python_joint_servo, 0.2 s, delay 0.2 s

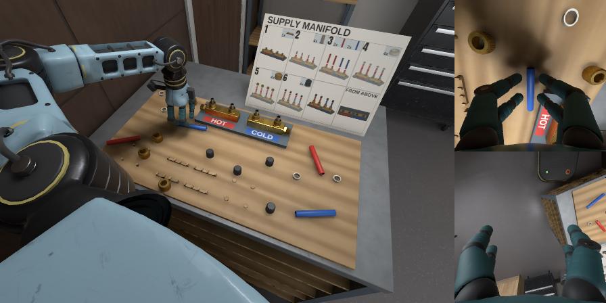R joints 149 54 -128 91 -59 102 120, 447 -320 360, 0 0 -100, 0 100 0, 112, tips 19 -66 131, 19 66 131, -19 66 131, -19 -66 131. L joints 98 93 -113 97 -92 76 35, 385 514 53, 0 0 -100, 86 51 0, 24, tips 19 20 131, 19 -20 132, -19 -20 131, -19 19 131. Torso joints 729. Base. Head 44 53. Camera 107 52 561, 44 42 -80, 69 -72 0
right.servo_j([2.599, 0.943, -2.234, 1.597, -1.024, 1.787, 2.089])
right.gripper.move(0.112)
right.move_thumb(0.019, -0.066, 0.131)
right.move_index(0.019, 0.066, 0.131)
right.move_middle(-0.019, 0.066, 0.131)
right.move_ring(-0.019, -0.066, 0.131)
left.servo_j([1.717, 1.615, -1.964, 1.695, -1.608, 1.321, 0.616])
left.gripper.move(0.024)
left.move_thumb(0.019, 0.020, 0.131)
left.move_index(0.019, -0.020, 0.132)
left.move_middle(-0.019, -0.020, 0.131)
left.move_ring(-0.019, 0.019, 0.131)
torso.move(0.729)
base.move(0.000, 0.000, 0.000)
head.move(0.763, 0.922)

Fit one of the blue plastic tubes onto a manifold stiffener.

left.servo_j([1.694, 1.598, -1.983, 1.674, -1.604, 1.279, 0.611])
left.gripper.move(0.025)
left.move_thumb(0.019, 0.021, 0.131)
left.move_index(0.019, -0.020, 0.131)
left.move_middle(-0.019, -0.019, 0.130)
left.move_ring(-0.019, 0.019, 0.130)
